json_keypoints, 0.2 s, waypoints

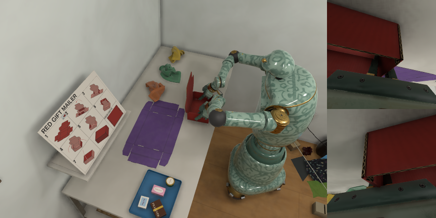R 541 -111 21, 53 2 -85, -5 100 -1, 9. L 527 95 36, 54 5 -84, -8 100 2, 18. Base. Camera 430 1175 1296, 20 -64 -74, -96 -29 0
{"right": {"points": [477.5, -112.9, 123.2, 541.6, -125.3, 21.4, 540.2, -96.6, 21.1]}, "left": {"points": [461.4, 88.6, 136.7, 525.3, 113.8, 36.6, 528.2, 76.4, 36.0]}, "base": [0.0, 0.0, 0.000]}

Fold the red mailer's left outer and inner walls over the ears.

{"right": {"points": [475.7, -110.5, 118.0, 541.9, -120.1, 17.9, 540.9, -99.9, 17.3]}, "left": {"points": [463.2, 87.3, 137.5, 526.7, 110.3, 37.2, 529.2, 81.9, 36.3]}, "base": [-0.1, 0.0, 0.000]}
